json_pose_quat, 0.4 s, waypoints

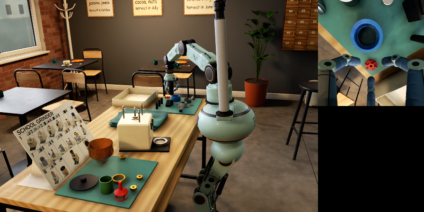R 427 -524 75, 0 0 -100, 92 39 -1, 52, tips 0 -34 135, 30 17 135, -29 17 135. Base. Camera -208 1660 738, 30 -90 -33, -95 -31 -3
{"arm": {"position": [0.427, -0.524, 0.075], "rotation": [0.001, -0.553, -0.833, 0.002], "gripper": 0.052, "thumb": [0.000, -0.034, 0.135], "index": [0.030, 0.017, 0.135], "middle": [-0.029, 0.017, 0.135]}, "base": [0.000, 0.000, 0.000]}

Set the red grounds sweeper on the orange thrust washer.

{"arm": {"position": [0.428, -0.524, 0.074], "rotation": [0.002, -0.553, -0.833, 0.002], "middle": [-0.030, 0.018, 0.135]}, "base": [0.029, -0.025, 0.002]}
